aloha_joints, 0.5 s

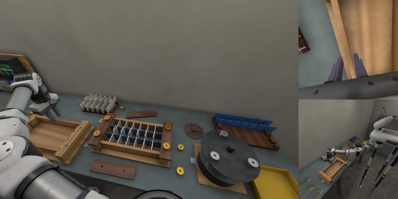R joints -85 98 90 48 84 95 -53, 571 595 950, 0 0 -100, -100 0 0, 26. Torso joints 607. Base. Camera 254 16 1410, 77 15 -63, 19 -98 0
[-1.485, 1.707, 1.568, 0.837, 1.471, 1.665, -0.927, 0.24, 0.607, 0.000, 0.000, 0.000]

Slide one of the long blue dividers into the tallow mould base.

[-1.601, 1.781, 1.499, 1.224, 1.390, 1.711, -1.213, 0.17, 0.607, 0.000, 0.000, 0.000]
